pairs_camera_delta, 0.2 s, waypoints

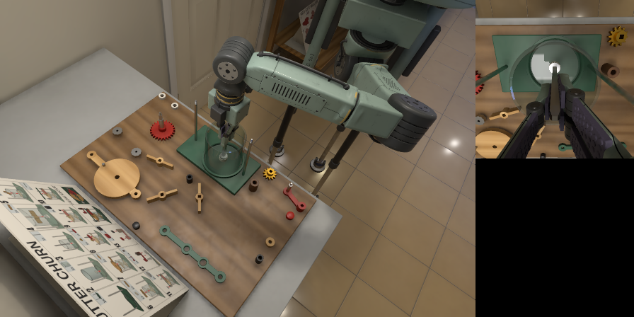R -34 -61 819, -11 54 84, 77 57 -27, 7. Base. Camera 807, 11 -54 -84

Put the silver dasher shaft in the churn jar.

position x=+0 y=+1 z=+1 grip=-7
